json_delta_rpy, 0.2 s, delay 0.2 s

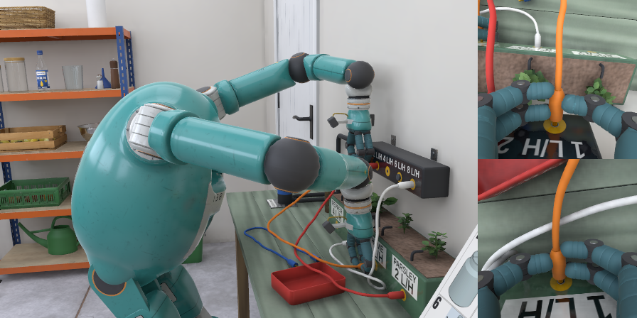R 503 -133 22, 10 2 -99, -19 98 0, 7, tips 0 -12 128, 12 11 131, -12 14 130. L 506 69 229, -1 -1 -100, -28 96 -1, 7, tips 0 12 128, 12 -11 131, -12 -13 129. Base. Camera 372 -1140 497, -15 97 -20, 99 14 -3

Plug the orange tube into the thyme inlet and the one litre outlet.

{"right": {"position": {"x": 4.2, "y": 1.1, "z": -0.1}, "grip": 0.00, "thumb": {"thumb_x": 0.0, "thumb_y": 5.1, "thumb_z": -5.1}, "index": {"index_x": 0.0, "index_y": -5.0, "index_z": -4.0}, "middle": {"middle_x": 0.0, "middle_y": -5.0, "middle_z": -3.0}}, "left": {"position": {"x": 3.6, "y": 1.1, "z": 0.0}, "grip": 0.00, "thumb": {"thumb_x": 0.0, "thumb_y": -5.1, "thumb_z": -6.0}, "index": {"index_x": 0.0, "index_y": 5.0, "index_z": -4.0}, "middle": {"middle_x": 0.0, "middle_y": 5.1, "middle_z": -4.0}}}
